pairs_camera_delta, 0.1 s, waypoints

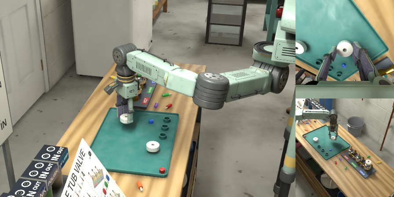R -80 63 1569, -1 88 47, -54 -40 74, 43. Camera 869, 1 -88 -47

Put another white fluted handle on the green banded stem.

position x=+2 y=-30 z=+1 rotation rx=+0.0 ry=+0.5 rz=+0.3 grip=-9
